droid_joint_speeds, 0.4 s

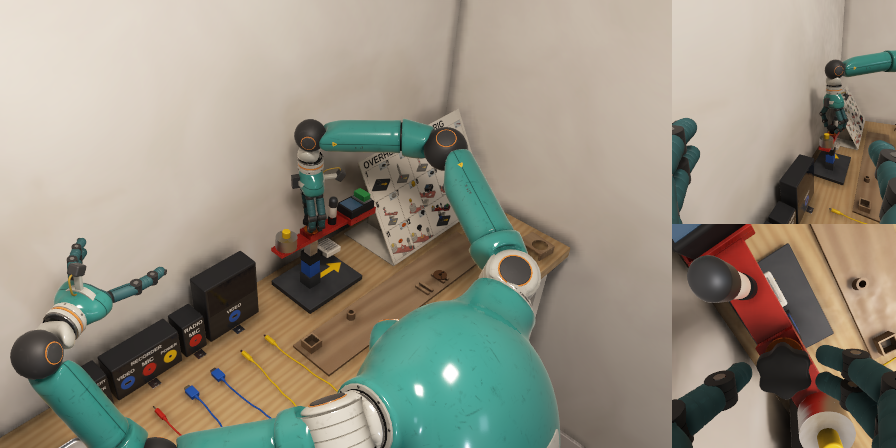R joints 118 54 -99 72 -64 86 66, 555 -194 226, 0 -1 -100, -89 46 0, 48, tips 0 -33 145, 12 32 147, -12 32 147. L joints 56 49 39 93 103 -97 62, 467 343 469, 50 -87 -7, -87 -49 -11, 126, tips 0 75 145, 12 -74 147, -12 -74 147. Torso joints 476. Base. Camera -445 738 1297, 55 -56 -62, -70 -71 2

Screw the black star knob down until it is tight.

[-0.16, 0.01, 0.29, 0.00, -0.18, 0.13, -2.12, 0.61, 0.000, 0.000, 0.000, 0.000, 0.000, 0.000, 0.000, 0.000, 0.000, 0.00, 0.00, 0.00, 0.00, 0.00, 0.00, 0.00, 0.00, 0.000, 0.000, 0.000, 0.000, 0.000, 0.000, 0.000, 0.000, 0.000, 0.000, 0.000, 0.000, 0.000]
